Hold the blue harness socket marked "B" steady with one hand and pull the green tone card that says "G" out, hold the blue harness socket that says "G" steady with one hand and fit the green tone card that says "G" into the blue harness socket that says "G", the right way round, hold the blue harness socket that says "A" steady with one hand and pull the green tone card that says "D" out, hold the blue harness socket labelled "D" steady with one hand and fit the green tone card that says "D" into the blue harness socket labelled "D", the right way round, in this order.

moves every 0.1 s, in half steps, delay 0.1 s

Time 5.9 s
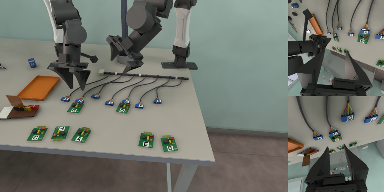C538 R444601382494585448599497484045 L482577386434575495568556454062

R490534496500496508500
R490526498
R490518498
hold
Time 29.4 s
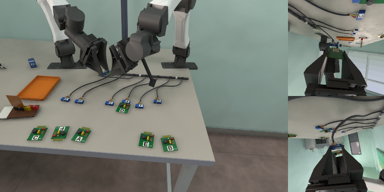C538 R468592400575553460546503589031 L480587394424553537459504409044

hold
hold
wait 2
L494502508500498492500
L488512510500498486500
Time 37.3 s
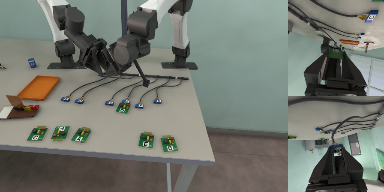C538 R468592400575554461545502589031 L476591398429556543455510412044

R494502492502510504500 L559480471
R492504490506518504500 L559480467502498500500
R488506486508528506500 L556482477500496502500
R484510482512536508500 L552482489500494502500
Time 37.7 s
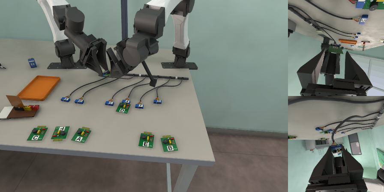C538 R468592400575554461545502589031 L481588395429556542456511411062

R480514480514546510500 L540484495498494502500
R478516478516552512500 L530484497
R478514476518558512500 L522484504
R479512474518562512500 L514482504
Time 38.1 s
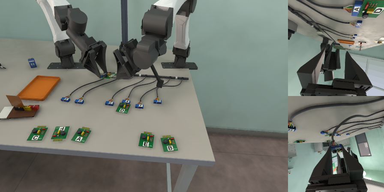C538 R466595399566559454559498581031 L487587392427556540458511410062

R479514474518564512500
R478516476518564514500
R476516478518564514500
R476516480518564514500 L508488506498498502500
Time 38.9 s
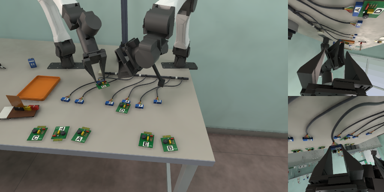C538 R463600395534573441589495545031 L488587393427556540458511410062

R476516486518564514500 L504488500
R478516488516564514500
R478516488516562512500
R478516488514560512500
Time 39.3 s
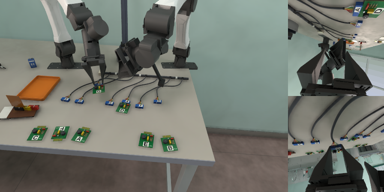C538 R461602393516579441597497522031 L488587393427556540458510410062

R484516484514556510500
R488520482510550508500
R490534482508544506500
R490552484506536506500
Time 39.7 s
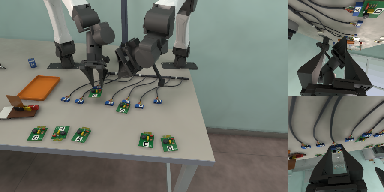C538 R460605391500583445600500501031 L488587393427556540458510410062

R488562488506530506500
R490562490
R492552490502518502500
R494540490500514502500
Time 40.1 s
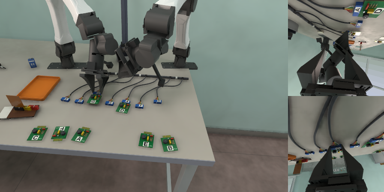C538 R459612391491586449599505491031 L488587393427556540458510410062

R492530492
R490524494498508502514
hold
hold
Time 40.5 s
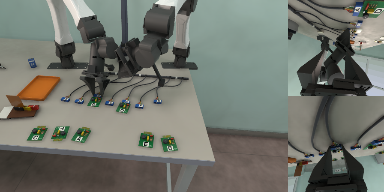C538 R459615390490585449599505488043 L488587393427556540458510410062

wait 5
R494492502502502502500 L502492500498500502500
R492466508504498502500 L500496500500500500500
R492440512508492504500
R492420516514484504500
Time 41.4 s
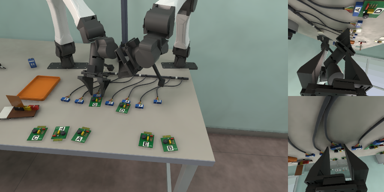C538 R458614391489585449599506488045 L488587393427556540458511410062

R496418508520472504500
R496430500528462501500 L500496500500500500483
R486450496534454503500
R478466496540446505517 L502496498500498498500
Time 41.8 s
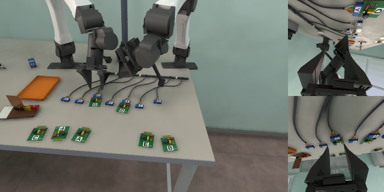C538 R458605390492588453600507496045 L488587393427556540458511410049

R476474496542442503500 L502492494498496494500
R480478494542438501500 L502488492496492488500
R482482492540438497500 L504490488498486480500
R482480492538436495500 L506496486499480470500
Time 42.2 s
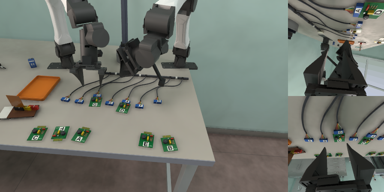C538 R455600388499594465598507516062 L488587393428557540460512409045

R484478490534436489500 L506510484501476462500
R484476488530436487500 L504524482505472454500
R486476488528436483500 L502528482505466450500
R486476488526436479500 L502530478505462448500
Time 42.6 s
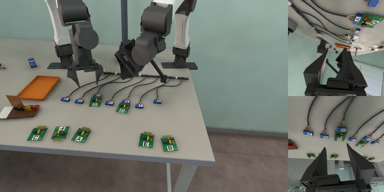C538 R453597385509597477592501538062 L489589393433565536469520407045

R486476488522436476500 L502530476503456448500
R486476486517436474500 L502530476501454448500
R486474486513436470500 L504522478499450452500
R488474484511436468500 L506514482495448454500
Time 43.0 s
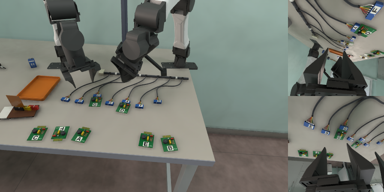C538 R450594382521597488581490558062 L490591392443577529488527404045

R490472482505438464500 L506510480493446458500
R490472482503440462500 L504508480489444460500
R490472482497442460500 L502508478487442464500
R490470482493442458500 L502508480485440468500
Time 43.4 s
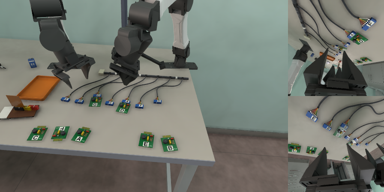C538 R448590378535594496564480574062 L490594391453586518512527404045

R492468480489444456500 L502506480485438470500
R494468478485446456500 L504506482483436474500
R496468476481450454500 L502504482482436476500
R496466476477452454500 L502500480480436480500
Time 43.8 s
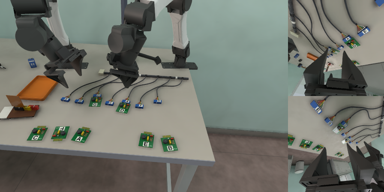C538 R446587376548588500546475585062 L490596389461592507533521408045

R494456476471456455500 L500500480478436484500
R492446476463458455500 L500500480478434488500
R491442474459462455500 L500502482476434490500
R491442474457464455500 L498502482476434494500
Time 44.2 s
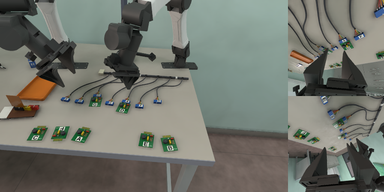C538 R443583373562579501527477594062 L490598388470595493556512418045

R494450480461468457500 L496500482474434497500
R494458486463472461500 L496498480472434501500
R496462490467478465500 L496496478470434503500
R498468492471482469500 L496496478470434507500
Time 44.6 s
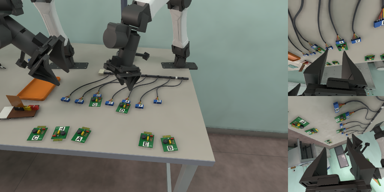C538 R441580370573568499513487598062 L491600387478595480575504434045

R498482492479486474500 L496496480470436509500
R498498494488488478500 L496496480470438511500
R498506496494492482500 L496496482470442513500
R498510498498494486500 L496494484472448513500
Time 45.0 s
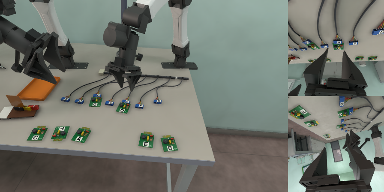C538 R440577367580560497506497600062 L491601386484593466589498455045

L496494486474454513500
L494496486476460512500
L496514488482468508500
L498534492488476504500
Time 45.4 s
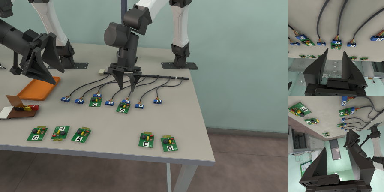C538 R439577367582557497503500600062 L491603385490589455597498475045

L502542492492484500500
L506542494496492498500
L506534494
L506528498
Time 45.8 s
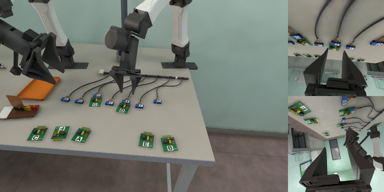C538 R439577367583556497503501600062 L492606385493587452598498482045

L506526500500498496500
L506522500
hold
hold
L494520490500498502500
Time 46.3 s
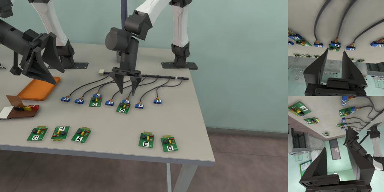C538 R439577367583556497503501600062 L492607384493587451598498482045

L486524482500498506500
L486538478
L488552480
L494558484502498504500
L500560488
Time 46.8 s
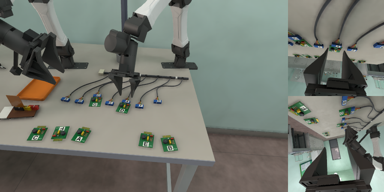C538 R439577367583556497503501600062 L491609383492587451598499482045

L504556496504498500500
L506546502
L506536504
hold
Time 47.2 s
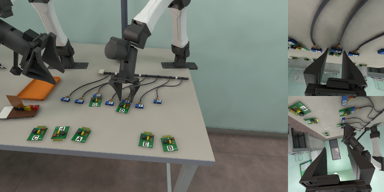C538 R439577367583556497503501600062 L491615381492587451599500483045

hold
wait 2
L504524502504500500460
L504524502504500500460
L506524504504500498468
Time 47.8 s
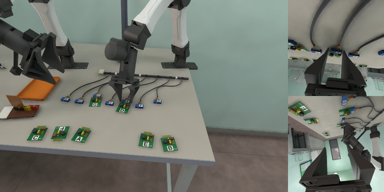C538 R439577367583556497503501600062 L491615381492587451599500483043

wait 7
R500504502504500498500 L502494506502502500500
R500498500500500498500 L496464508500506504500
L494440512498512504500
L492416518498518506500
L494396520494528510500
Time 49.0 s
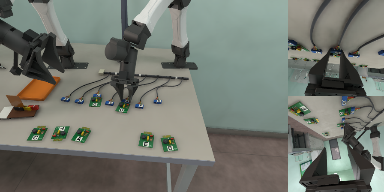C538 R439577367583556497503501600062 L490614382491587451598500482031

L492386518488536514500
L484392510480544520500
L480408506476550522500
L480434508474554523500
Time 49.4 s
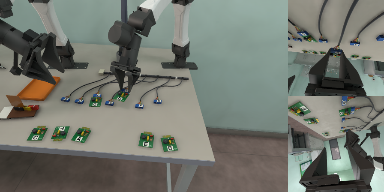C538 R439577367583556497503501600062 L490601384480584449595505470031

L482456512474558523500
R500498500500500500500 L484466512474558523500
R502496502 L484464510474560523500
R510494510498496500500 L484458510472560525500
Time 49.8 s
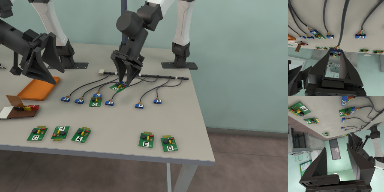C538 R439577367583556497503501600062 L489597386463578449586508450031

R520492522498492500500 L482456510472560525500
R537492533498486500500 L484456514472560525500
R555492543496478500500 L486458516474558525500
R575492557496470500500 L488460518474556523500
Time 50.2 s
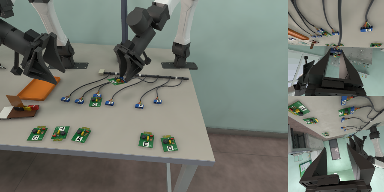C538 R441577368583556499501500600062 L488593388446569453572510431031

R587492562494464500500 L490462520476554522500
R589494562492462500500 L492466520476552522500
R589498558490462502500 L494468518478548520500
R585502548490464502500 L494472516480542518500
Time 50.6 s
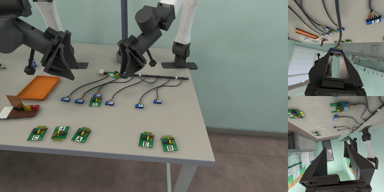C538 R452576374582556510486502599062 L488590390432561460556509418031

R579506538492468502500 L496474514482536516500
R571504531492472502500 L496476514484530514500
R563504525492474502500 L498478512486524512500
R552504519492478502500 L498482508488520510500
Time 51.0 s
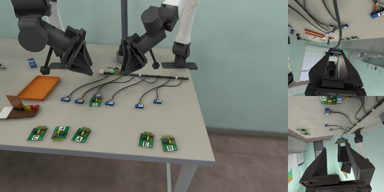C538 R463577381580556522472503596062 L487588392424556467544507410031

R544504511492482502500
R534504503492486502500 L500488502
R526506497
L502490500494504504500
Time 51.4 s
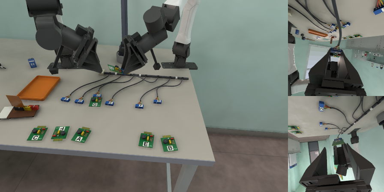C538 R469576385578556528464504593062 L487587392421553471538506408031

hold
R508506490494496502500
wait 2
R512502496496500500500
R518500504496504496500
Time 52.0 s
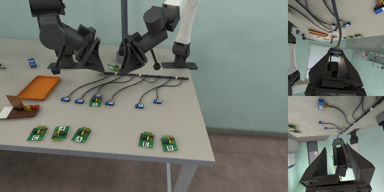C538 R470576386577557528463504593062 L487587392420553471538506408031

R532504509494506498500
R542514517494508498500
R549516525
R550512523494506500500
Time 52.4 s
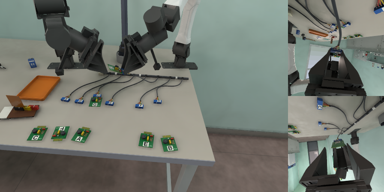C538 R473578387578556528464504593062 L487587392420553471538506408031

R546512515494504500500
R540512509
R530510507
R522508506496502502500
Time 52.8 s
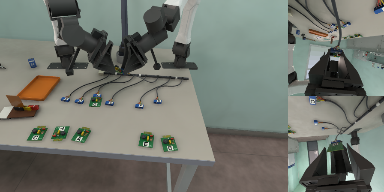C538 R479581391578556528464505593062 L487587392420553471538506408031

R512502506
hold
hold
hold
